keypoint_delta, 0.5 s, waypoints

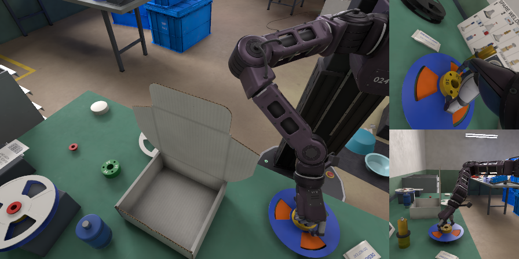R 279 578 199, -3 100 -1, 9 -1 -100, 35, tips 11 7 94, 14 71 94, 5 38 52, -8 36 47, -19 35 43. Base. Camera 617, -1 74 67, 100 1 0

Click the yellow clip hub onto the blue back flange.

R500488500499499511501499489t501492509i500508509m500500505r500499503l500499502 B500500500
